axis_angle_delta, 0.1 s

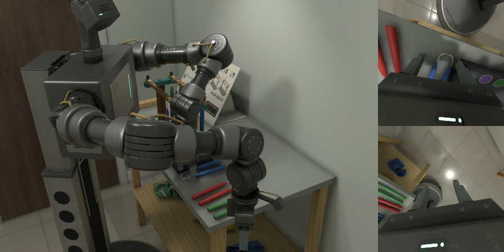R 548 -386 142, 0 0 -100, -1 -100 0, 58. L 329 37 33, 0 0 -100, -65 76 0, 78. Base. Camera 541 -1160 904, -14 86 -48, 99 14 -4

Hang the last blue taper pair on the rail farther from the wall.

right position: 0.0 0.0 0.0
left position: 0.0 0.0 -1.2; rotation: -0.59 -0.80 0.11 0.1
base: 0.0 0.0 0.0
